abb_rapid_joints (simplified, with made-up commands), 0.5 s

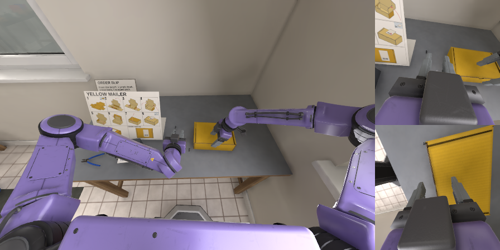R joints 115 38 43 104 -46 -48 -34, 495 -127 110, 1 34 -94, 100 -3 1, 67. L joints 89 33 62 132 -140 -109 147, 481 64 177, 92 -5 -40, -6 -100 -1, 30. Torso joints 766. Base. Camera 127 3 695, 62 2 -79, 4 -100 0
T_ROB_R: MoveAbsJ [114.9,37.9,43.3,103.5,-45.9,-48.1,-33.9], v10, fine, tool0;
T_ROB_R: g_MoveTo 67.4;
T_ROB_L: MoveAbsJ [89.4,33.3,62.3,131.6,-139.8,-109.4,146.7], v10, fine, tool0;
T_ROB_L: g_MoveTo 30.0;
Set_torso [765.6];
Set_base [0.0,0.0,0.0];

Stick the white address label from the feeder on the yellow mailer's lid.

T_ROB_R: MoveAbsJ [124.1,56.1,39.5,106.0,-41.3,-62.5,-42.4], v300, fine, tool0;
T_ROB_R: g_MoveTo 70.4;
T_ROB_L: MoveAbsJ [89.5,33.5,62.4,131.8,-139.8,-109.3,146.6], v10, fine, tool0;
Set_torso [764.6];
